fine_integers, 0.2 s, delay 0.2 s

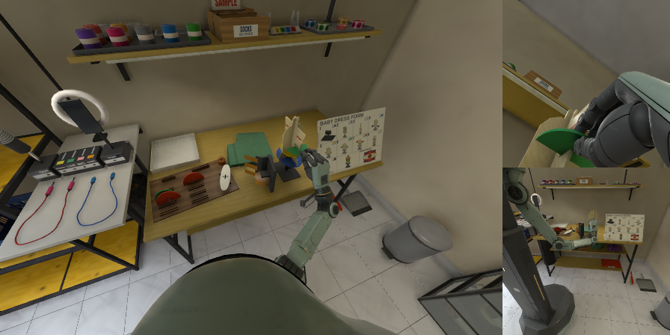R 606 -354 1019, 98 18 7, -7 -2 100, 0, tips 19 47 148, 30 64 150, 7 65 149, -14 52 67. Base. Head -11 48. Camera 105 -15 1543, 66 -13 -74, -19 -98 0
60573,-35436,101851,10758,12762,13822,0,1937,4712,14772,2986,6426,14969,695,6471,14934,-1382,5212,6718,0,0,0,-1909,8352

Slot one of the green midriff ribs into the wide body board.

60330,-35482,101251,10605,12534,13978,0,2372,7701,13413,2672,4692,14171,676,5129,14167,-1380,5220,6720,6,0,5,-1901,8352
